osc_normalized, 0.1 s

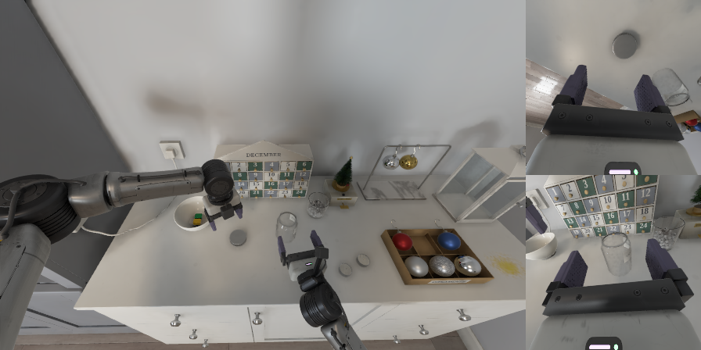R 562 8 975, 89 45 -1, 45 -89 0, 94. L 557 235 1003, 0 0 -100, 73 -69 0, 76. Base. Camera 240 23 1524, 70 20 -68, 28 -96 0

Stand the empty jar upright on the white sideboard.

[-0.013, -0.005, 0.019, 0.000, 0.000, 0.000, -1.00, 0.000, 0.000, 0.000, 0.000, 0.000, 0.000, -0.61, 0.000, 0.000, 0.000]
